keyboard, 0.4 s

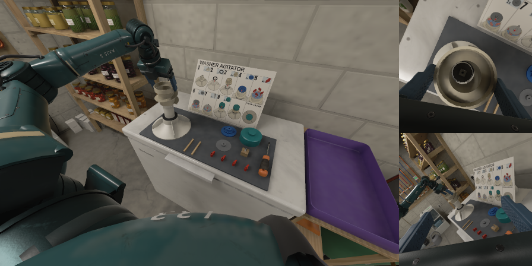R 373 132 140, -52 7 85, 81 36 47, 110. L -152 264 561, 10 93 35, 96 0 -28, 91. Camera 1355, 0 70 72, 100 0 0

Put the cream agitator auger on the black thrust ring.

L> f36 x9
